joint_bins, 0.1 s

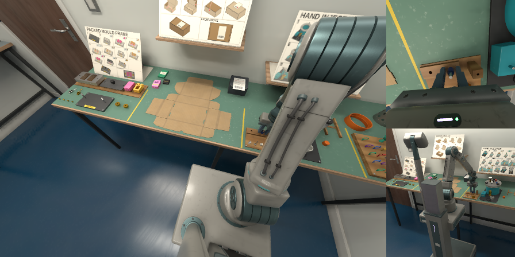R joints -8 24 -28 126 21 34 -30, 440 -109 27, 0 0 -100, -9 -100 0, 25. Torso joints 463. Base. Camera -10 168 634, 51 14 -85, 26 -97 0

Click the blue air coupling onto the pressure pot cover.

129 128 128 129 128 128 126 19 128 128 128 128
